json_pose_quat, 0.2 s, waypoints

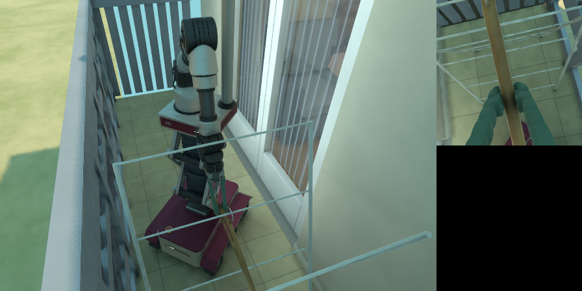R 454 358 961, 29 29 -91, 70 -71 0, 10. Camera 1047 640 1807, -69 -34 -64, -44 90 0
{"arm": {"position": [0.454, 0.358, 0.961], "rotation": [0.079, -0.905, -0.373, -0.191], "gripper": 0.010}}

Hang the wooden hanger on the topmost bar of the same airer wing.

{"arm": {"position": [0.468, 0.372, 0.993], "rotation": [0.079, -0.904, -0.374, -0.193], "gripper": 0.001}}
